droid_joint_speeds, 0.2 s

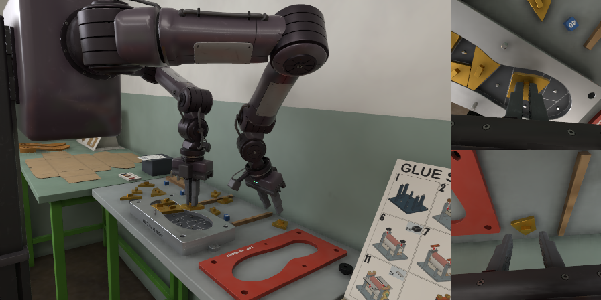R joints 95 40 -125 105 -43 -29 -32, 538 -171 72, 47 1 -88, -2 100 0, 37. L joints 89 7 -110 103 -70 -5 29, 358 -24 79, 0 0 -100, 42 -91 0, 7. Torso joints 822. Base. Camera -118 -775 399, 61 77 -19, 79 -61 3

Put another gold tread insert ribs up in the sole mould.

[-0.10, -0.12, 0.01, -0.33, 0.14, 0.15, -0.19, 0.66, -0.05, 0.00, -0.04, -0.04, 0.04, -0.04, -0.04, 1.00, 0.000, 0.000, 0.000, 0.00]
